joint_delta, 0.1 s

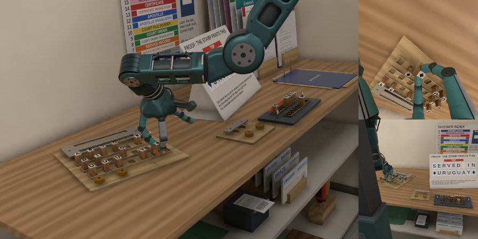R joints -28 27 64 -40 -110 -58, 492 125 63, 12 -7 -99, 15 99 -5, 87, tips 0 -122 126, 15 9 151, -14 8 150. Torso joints 755. Base. Camera -237 947 519, 59 -74 -34, -80 -60 -8

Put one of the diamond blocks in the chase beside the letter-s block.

R547506526454479419485i494496497m506497497 B500500500
